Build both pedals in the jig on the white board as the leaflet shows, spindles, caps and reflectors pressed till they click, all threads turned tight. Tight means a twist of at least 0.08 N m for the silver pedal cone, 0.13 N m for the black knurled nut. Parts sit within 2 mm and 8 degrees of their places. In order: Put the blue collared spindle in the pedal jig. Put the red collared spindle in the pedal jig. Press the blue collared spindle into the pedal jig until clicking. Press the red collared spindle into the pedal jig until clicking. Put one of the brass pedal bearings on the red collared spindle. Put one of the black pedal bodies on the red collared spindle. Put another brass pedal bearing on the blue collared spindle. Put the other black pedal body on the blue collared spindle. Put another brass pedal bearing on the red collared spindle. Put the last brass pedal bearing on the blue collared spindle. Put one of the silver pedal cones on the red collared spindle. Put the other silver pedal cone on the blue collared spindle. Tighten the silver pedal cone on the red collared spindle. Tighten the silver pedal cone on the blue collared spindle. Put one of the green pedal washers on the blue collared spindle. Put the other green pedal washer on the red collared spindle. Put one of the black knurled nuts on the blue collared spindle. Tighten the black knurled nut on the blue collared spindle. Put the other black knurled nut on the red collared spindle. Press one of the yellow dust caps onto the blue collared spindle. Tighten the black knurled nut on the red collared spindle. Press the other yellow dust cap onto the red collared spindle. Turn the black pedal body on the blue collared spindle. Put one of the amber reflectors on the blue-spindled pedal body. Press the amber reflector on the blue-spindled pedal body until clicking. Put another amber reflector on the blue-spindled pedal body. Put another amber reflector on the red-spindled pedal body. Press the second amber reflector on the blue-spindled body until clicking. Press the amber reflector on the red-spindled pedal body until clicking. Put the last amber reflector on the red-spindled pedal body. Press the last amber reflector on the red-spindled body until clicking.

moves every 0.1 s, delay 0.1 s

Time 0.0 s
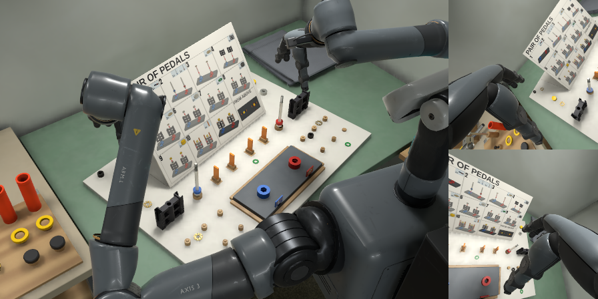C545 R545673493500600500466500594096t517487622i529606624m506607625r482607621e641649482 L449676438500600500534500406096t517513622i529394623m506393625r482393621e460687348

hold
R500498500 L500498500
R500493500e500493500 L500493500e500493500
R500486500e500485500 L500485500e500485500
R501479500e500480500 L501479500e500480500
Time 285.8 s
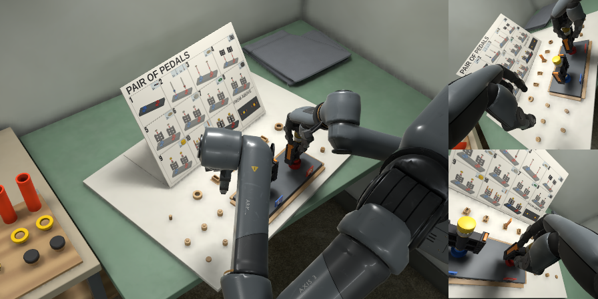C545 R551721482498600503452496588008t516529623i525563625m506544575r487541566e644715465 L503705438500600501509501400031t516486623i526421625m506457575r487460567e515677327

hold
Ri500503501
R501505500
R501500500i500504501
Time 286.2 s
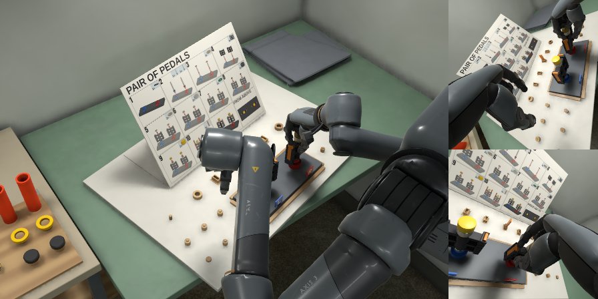C545 R551722482497600504452495588007t516529623i525562624m506544575r487541566e644714465 L504705438500600501509501400031t516486623i526421625m506457575r487460567e515677327

R500497501
R500495501i500503501
R501495500i500500501
Ri500499500
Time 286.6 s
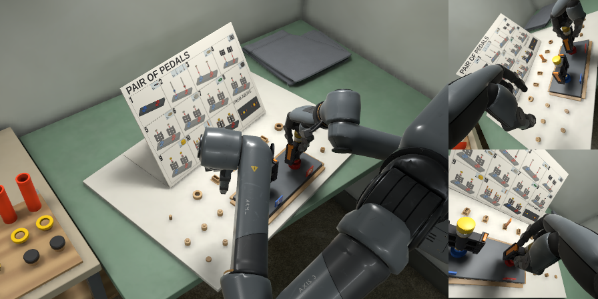C545 R551720482499600503452497588009t516529623i525566625m506544575r487541566e643715465 L503705438500600501509501400031t516486623i526421625m506457575r487460567e515678327

R500499500i500498499
hold
Rt500497500i500502500
R500498500i500503500
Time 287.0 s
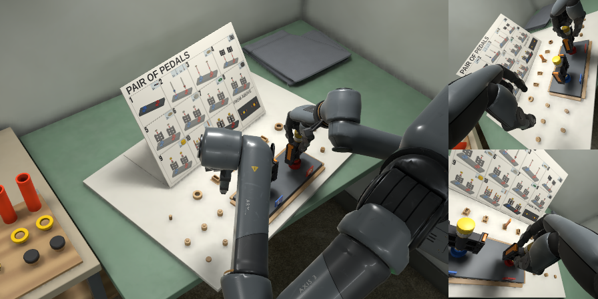C545 R551720482499600503452497588009t516529623i525564625m506544575r487541566e643715465 L503705438500600501509501400031t516486623i526421625m506457575r487460567e515677327

R499494501t500497500
R493490507
R485489514499499500500
R474497523
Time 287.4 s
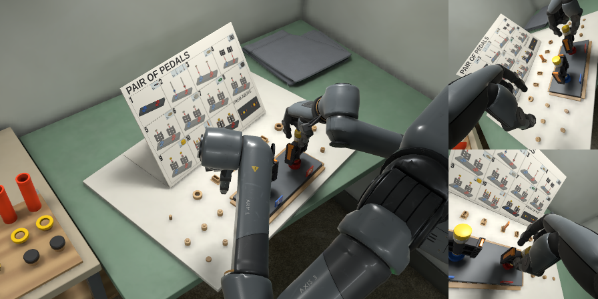C545 R549717484499600503452497588013t516526624i525567625m506544575r487541566e640715465 L503704438500600501509501400031t516486623i526421625m506457575r487460567e515677327

R466506531499499500500e475494516
R463511534
R463514535500498500500
R467517532500498500500
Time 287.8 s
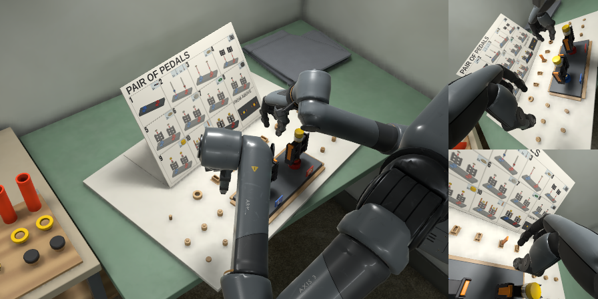C545 R535720497499600501451499587014t516525624i525567625m506544575r487541566e629712471 L503705438500600501509501400031t516486623i526421625m506457575r487460567e515677327

R471519528500498500500
R480521520499497501500
R489521513499497501500
R496513506
